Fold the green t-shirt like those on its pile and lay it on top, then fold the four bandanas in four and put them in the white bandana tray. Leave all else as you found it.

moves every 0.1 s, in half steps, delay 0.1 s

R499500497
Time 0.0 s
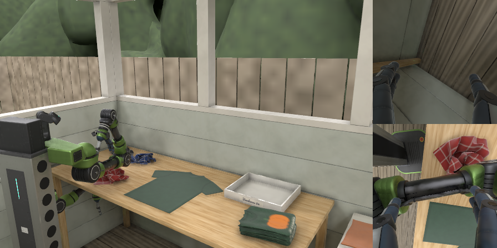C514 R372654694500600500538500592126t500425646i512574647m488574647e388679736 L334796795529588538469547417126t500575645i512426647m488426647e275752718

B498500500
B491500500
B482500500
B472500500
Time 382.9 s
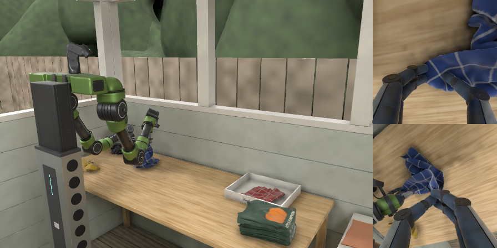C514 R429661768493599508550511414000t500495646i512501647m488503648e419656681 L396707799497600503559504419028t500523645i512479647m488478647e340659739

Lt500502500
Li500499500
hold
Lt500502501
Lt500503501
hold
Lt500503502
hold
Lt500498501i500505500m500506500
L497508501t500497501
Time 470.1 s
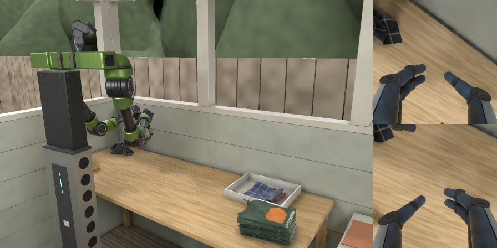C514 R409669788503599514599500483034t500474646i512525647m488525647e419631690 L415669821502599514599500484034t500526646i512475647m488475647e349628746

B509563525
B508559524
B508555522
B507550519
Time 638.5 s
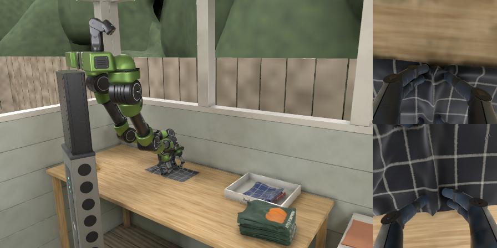C514 R459708742503600503577500437030t500479645i512521646m488530646e446625652 L480708768502600503577500437031t500525645i512481647m488474646e402633722

Rt500505500i500496500 Lt500496501i500505500m500504501
Rt500505500i500496500 Lt500496501i500505500
Rt500505500i500495500 L496510498t500496501i500505500m500504501
Rt500505500i500495500 Lt500495500i500505500m500505500
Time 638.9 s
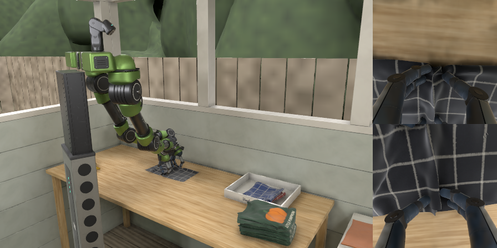C514 R459708742503600503577500437023t500484645i512517646m488530646e446625652 L480707768502600503577500437023t500522646i512486647m488477647e402633722

Rt500505500i500495500 L496510498t500494500i500505500m500505500
Rt500505500i500495500 Lt500494500i500506500m500505500
Rt500505500i500494500 Lt500495500i500506500m500505500
Rt500506500i500494500 Lt500494500i500506500m500505500
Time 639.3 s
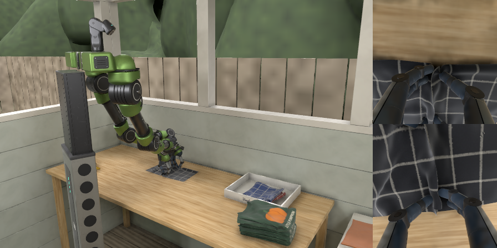C514 R459708742503600503577500437017t500488646i512515647m488530646e446625652 L480707768502600503577500437013t500516646i512491647m488481647e402633722

Rt500506500i500499500 Lt500499500i500507499m500505500
Rt500506499i500500499 L498508499i500507499m500505500
Rt500506499 Li500507499m500505500
Rt500502499i500497499m500499500 L498510499m500505500
Rt500504498i500494499m500497500 Li500502499m500506500
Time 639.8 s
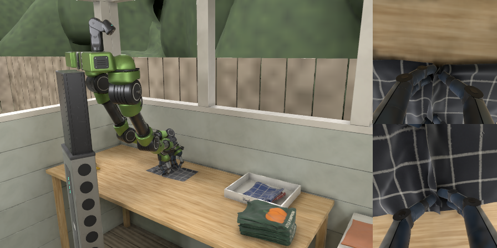C514 R459708742503600503577500437010t500495646i512514647m488530646e446625652 L480707768502600503577500437007t500515646i512495648m488487647e402633722

Rt500507496i500492497m500494499 L499508497m500506500
Rt500508496i500491497m500494499 Lm500506500
Lt500496498i500505498m500503498
Lt500493497i500507497m500504497
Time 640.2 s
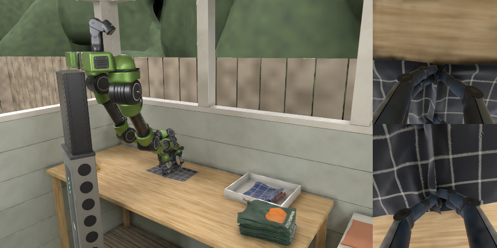C514 R459708742503600503578500437006t500496644i512512646m488526645e446625652 L480707768502600503577501437004t500515646i512497647m488491647e402633722

Lt500490496i500509497m500505497
R498510495 L498508499
L498508499
hold
R497512496
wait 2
R498510495 L498510499
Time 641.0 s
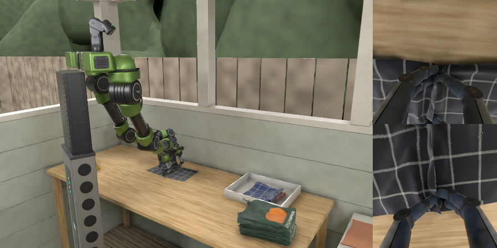C514 R459708742503600503577500437005t500496644i512512646m488525645e446625652 L480708768502600503577500437001t500513645i512499646m488492645e402633722

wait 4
L498508499
R498512495
hold
L498510499
hold
R498510495
L498508499
hold
L498510499
R497512496
hold
L498508499
R498510495
hold
L498510499
hold
hold
R498502495 L498502499
R498494495499500502500 L498494499
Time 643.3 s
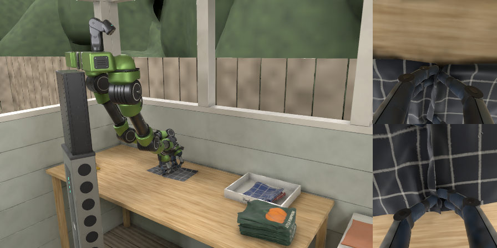C514 R459708742503600503577500437005t500496644i512512646m488525645e446625652 L480708768502600503577500437001t500513645i512499646m488492645e402633722

R498484495 L498484499
R498474495m500499500 L499474497
R497466496 L499466497
R497460496 L499460497
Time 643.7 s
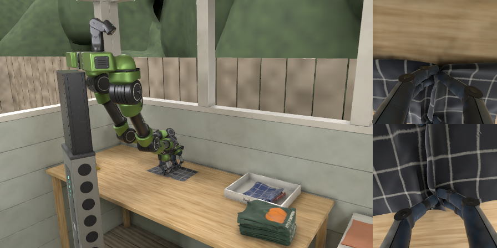C514 R459706742502600503578500437002t500497644i512511646m488524645e445626650 L480706768502600503577500437000t500513645i512499647m488493645e402633721

R497458496 L498458499
R497456496499500502500 L498456499
R497456496 L498456499500498500500
R499456497 L498456499
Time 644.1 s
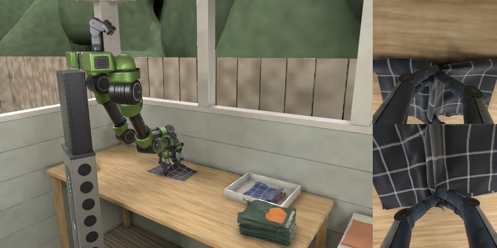C514 R458699742502600503577500437002t500498644i512511646m488523645e445627648 L480699768502600503577500437000t500513645i512499647m488493645e401634720

R499460497 L498460499
R499464497 L498464499
R497468496 L499468497
R497472496 L499472497
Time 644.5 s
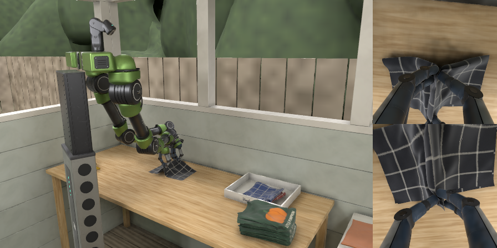C514 R459693741501600503577501437002t500498644i512511646m488523645e444628647 L480693768502600503578500437000t500513645i512499647m488493645e400634720

L499480497
R499490497
hold
hold
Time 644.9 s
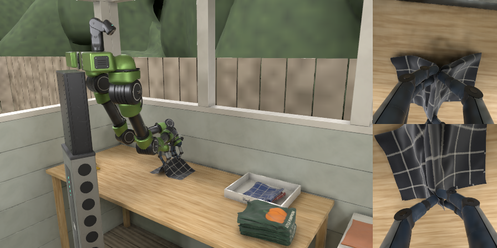C514 R458690741501600503578500437002t500498644i512511646m488523645e444628647 L480689768502600503578500437000t500513645i512499647m488493645e400634720

hold
R498488499 L500488500
R496476498 L500476500501500498500
R496464498 L500464500
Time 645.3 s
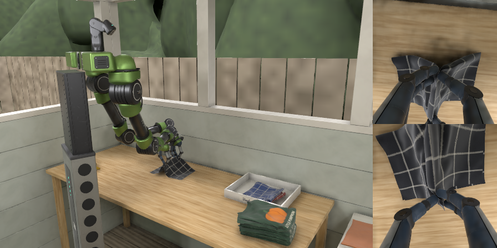C514 R459689741501600502578500437002t500498644i512511646m488523645e444628647 L480688768502600503578500437000t500513645i512499647m488493645e400634720

R496460498501500498500 L499458497
R499454497 L499454497501500498500
R499450497503500499500 L499450497
R499444497503500499500 L499446497501500498500
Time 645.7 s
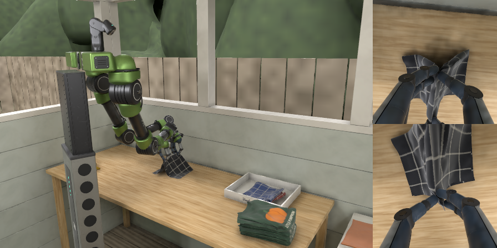C514 R458682741502600503578500437002t500498644i512511646m488523645e444628647 L480682768503600503578500437000t500513645i512499647m488493645e400634720

R498440499 L498440499503500499500
R498436499501500498500 L500436500503500499500
R498434499501500498500 L500434500503500499500
R500432500502498496500 L501432498504500497500
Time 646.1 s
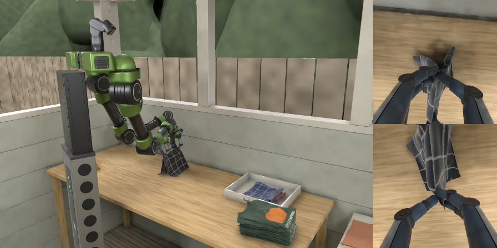C514 R458672741503600504578501437002t500498644i512511646m488523645e444628647 L480672768503600505578500437000t500513645i512499647m488493645e401634720

R501432498504498497500 L501432498
R504434500505498496500 L503432499505498496500
R506436501505498496500 L505436503505498496500
R510440503505498496500 L509440505505498496500
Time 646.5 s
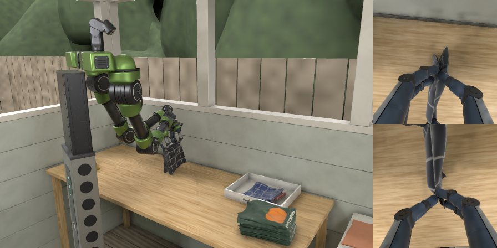C514 R459662742504600506578501438002t500498644i512511646m488523645e444628647 L480662768505600506578500438000t500513645i512499647m488493645e402633721

R511444506505498496500 L510444507505498496500
R513448505504498497500 L511448508504498497500
R513452505504498497500i500493498 L511454508504498497500
R513458505504498497500 L512458507504498497500
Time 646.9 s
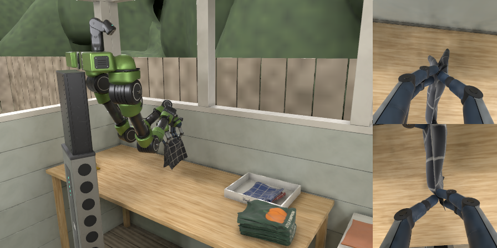C514 R461653743506599509579500439002t500498644i512511646m488523645e446626650 L482653770507599509579500438000t500513645i512499647m488493645e404632723

R512462504504498497500t500506498 L511462506504498497500
R508472502 L507472504
Rm500499500
Rt500506497i500492497
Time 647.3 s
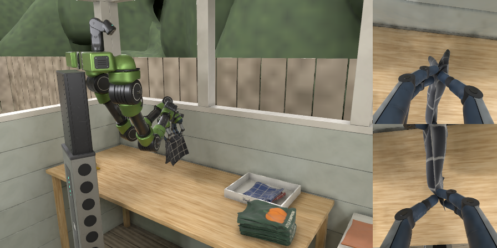C514 R463648744507599510579501439002t500498644i512511647m488523645e446625651 L484648771508599510579500439000t500513645i512499647m488493645e406631724

Rm500498500
hold
Rt500506497
Ri500491497
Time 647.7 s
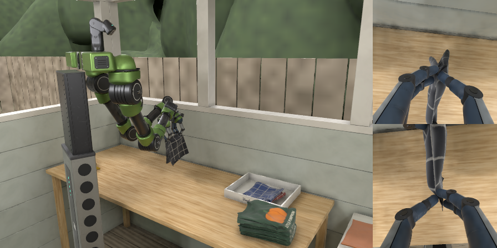C514 R463648744507599510579501439001t500498644i512511647m488522645e447625652 L484648771508599511579500439000t500513645i512499647m488493645e406631725

hold
hold
R499502497
hold
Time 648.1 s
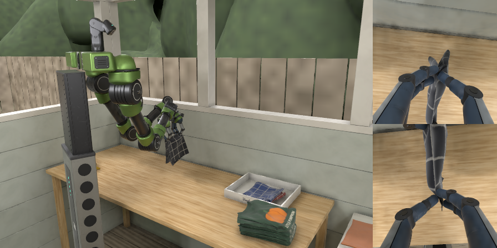C514 R463648744507599510579501439001t500498644i512511647m488522645e447625652 L484648771508599511579500439000t500513645i512499647m488493645e406631725

hold
hold
B501498500
B503492500
B506484500
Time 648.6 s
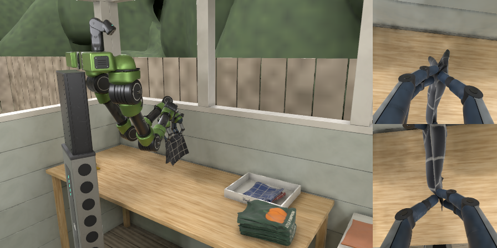C514 R463648744507599510579500439001t500498644i512511647m488522645e447625651 L484648770508599510579500439000t500513645i512499647m488493645e407631725

B510476500
B513469499
B516462499
R500500496 B518455500
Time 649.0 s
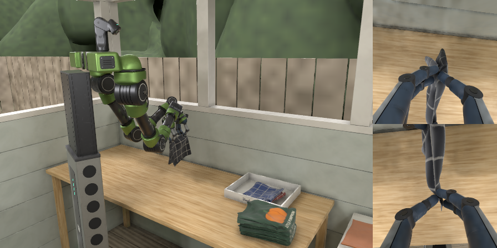C514 R473648736507599510579500439001t500498644i512511647m488522645e455625645 L493648763508599510579500439000t500513645i512499647m488493645e414631719

B521450500
B523445500
B525441499
B526437499
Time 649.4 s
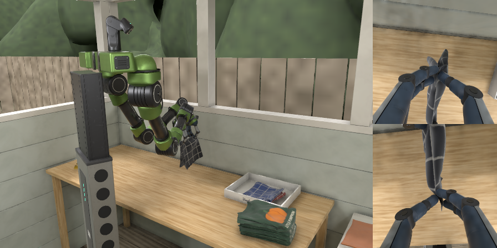C514 R491648722507599510579500439001t500498644i512511647m488522645e472625632 L512648749508599510579500439000t500513645i512499647m488493645e432631706

B527434499
B528432500
B528431500
B528431500
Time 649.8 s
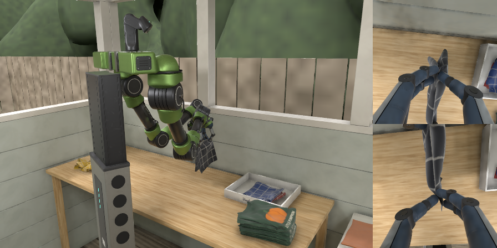C514 R518648702507599510579501439001t500498644i512511647m488522645e501625610 L539648729508599510579500439000t500513645i512499647m488493645e461631683

B528431499
B528433499
B527435499
B525439500
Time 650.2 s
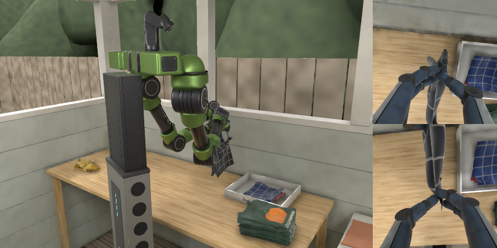C514 R539648685507599510579501439001t500498644i512511647m488522645e520625595 L560648712508599511579500439000t500513645i512499647m488493645e480631669

B523443500
B521449500
B519454499
B516460499
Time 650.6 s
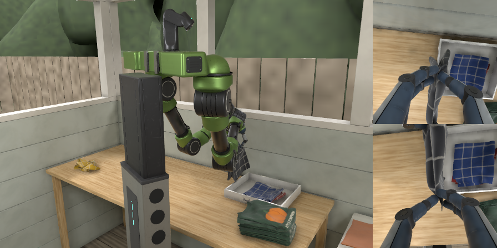C514 R561648668507599511579501439001t500498644i512511647m488522645e544625577 L582648695508599511579500439000t500513645i512499647m488493645e504631650

B514466500
B511474500
B508482500
B504490500
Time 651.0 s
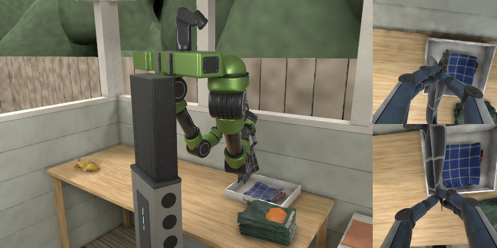C514 R571648661507599511579501439001t500498644i512511647m488522645e554625569 L592648687508599511579500439000t500513645i512499647m488493645e514631642

hold
hold
hold
hold
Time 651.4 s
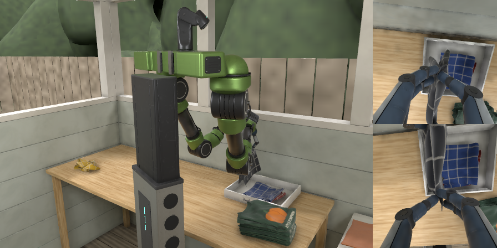C514 R571648660507599510579501439001t500498644i512511647m488522645e555625568 L592648687508599510579500439000t500513645i512499647m488493645e515631642

hold
hold
hold
hold
